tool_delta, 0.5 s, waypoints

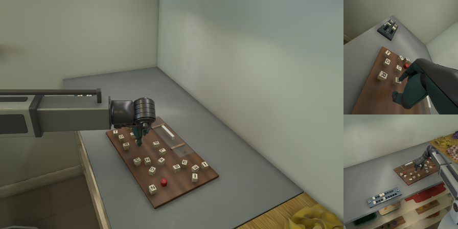R -94 592 728, 3 100 2, -23 -1 97, 14, tips 15 25 122, 15 70 123, 6 37 87, -8 32 78, -18 32 70. Base. Camera 654, 3 54 84, 100 -6 0

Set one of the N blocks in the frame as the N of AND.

R476412500501505473499t500500500i500500500m500500499r500500500l500500500
